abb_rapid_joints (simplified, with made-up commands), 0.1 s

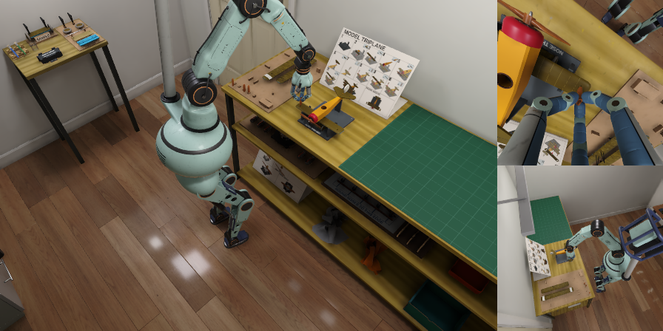R joints 9 24 114 3 34 -115, 430 -71 911, 2 1 -100, -22 97 0, 5, tips 0 -11 146, 10 5 146, -9 5 147. Torso joints 278. Base. Camera -402 -1114 2016, 29 57 -77, 86 -50 -4
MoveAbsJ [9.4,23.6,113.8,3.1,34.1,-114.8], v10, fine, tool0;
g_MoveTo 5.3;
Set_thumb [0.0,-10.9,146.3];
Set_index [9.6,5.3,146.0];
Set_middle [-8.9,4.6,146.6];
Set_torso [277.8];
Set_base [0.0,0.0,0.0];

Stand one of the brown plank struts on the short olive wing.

MoveAbsJ [9.4,24.2,114.1,3.3,33.2,-115.0], v40, fine, tool0;
g_MoveTo 0.0;
Set_thumb [0.0,-5.7,143.4];
Set_index [4.5,1.6,143.1];
Set_middle [-3.6,0.0,143.6];
Set_base [0.0,-0.1,0.0];
